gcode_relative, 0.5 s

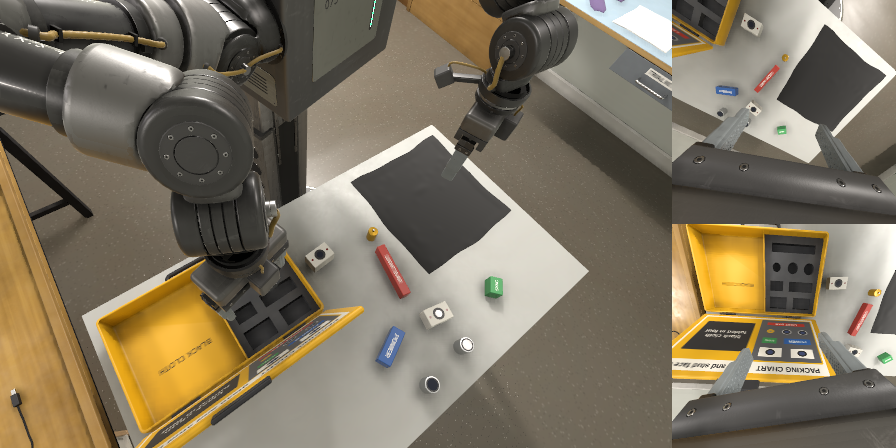R 344 -472 394, 0 0 -100, -4 100 0, 92. L 454 -71 427, 0 0 -100, -9 100 0, 93. Camera 501 -539 875, -24 41 -88, 77 64 9

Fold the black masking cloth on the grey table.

T1 G91 G1 X-69.3 Y-84.6 Z-75.7 A-0.2 B-0.2 C12.5 S48.4
T2 G91 G1 X21.1 Y127.8 Z-25.3 A-0.1 B0.0 C31.2 S47.8
